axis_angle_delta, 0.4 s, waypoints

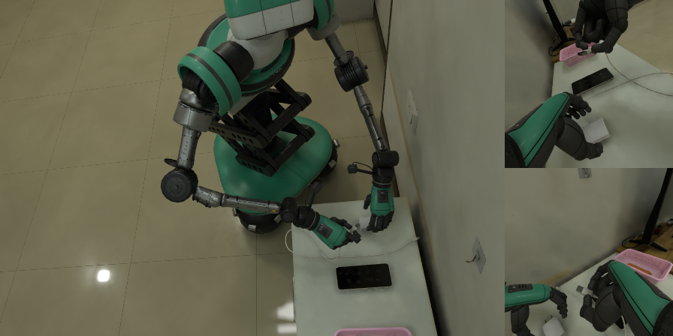R 601 -162 162, 24 63 -74, 97 -22 13, 4, tips 18 33 107, 18 59 108, 6 45 63, -10 42 56, -22 41 51. L 578 -58 63, -20 -17 -96, -75 66 4, 62, tips 15 -8 125, 21 -86 126, 4 -86 125, -12 -86 122, -27 -88 109. Camera 946 -612 1410, -50 27 -82, 69 70 -19

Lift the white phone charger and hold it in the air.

right position: 0.0 0.0 0.0; gripper: 0.0; thumb: 0.0 0.5 -0.3; index: 0.1 -0.7 -0.4; middle: 0.0 0.0 0.0; ring: 0.0 0.0 0.0; little: 0.0 0.0 0.0
left position: 0.2 0.1 -3.0; rotation: -0.31 -0.23 0.92 1.0; gripper: 4.6; thumb: 0.1 -1.0 -0.1; index: 0.0 0.4 0.0; middle: 0.0 0.3 0.0; ring: 0.0 0.3 0.0; little: 0.0 0.2 0.0
